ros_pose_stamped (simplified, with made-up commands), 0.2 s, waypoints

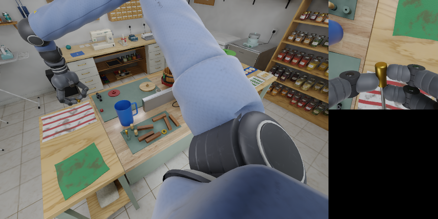R 847 -254 321, 1 0 -100, 13 99 0, 7, tips 0 -17 158, 15 13 160, -15 11 160. Base. Head -53 43. Camera 109 -72 811, 44 -58 -69, -80 -60 0
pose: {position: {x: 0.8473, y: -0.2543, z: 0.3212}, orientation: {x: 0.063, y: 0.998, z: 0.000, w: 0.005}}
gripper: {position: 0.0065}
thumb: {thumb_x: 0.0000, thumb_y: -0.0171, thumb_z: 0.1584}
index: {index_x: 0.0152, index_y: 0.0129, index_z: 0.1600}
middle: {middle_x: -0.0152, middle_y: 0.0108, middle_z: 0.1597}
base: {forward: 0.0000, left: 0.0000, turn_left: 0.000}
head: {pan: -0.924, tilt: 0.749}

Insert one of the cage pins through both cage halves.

pose: {position: {x: 0.8360, y: -0.3068, z: 0.3255}, orientation: {x: -0.109, y: 0.994, z: -0.003, w: 0.004}}
gripper: {position: 0.0000}
thumb: {thumb_x: 0.0000, thumb_y: -0.0138, thumb_z: 0.1564}
index: {index_x: 0.0152, index_y: 0.0085, index_z: 0.1580}
middle: {middle_x: -0.0152, middle_y: 0.0092, middle_z: 0.1590}
base: {forward: 0.0000, left: -0.0001, turn_left: 0.000}
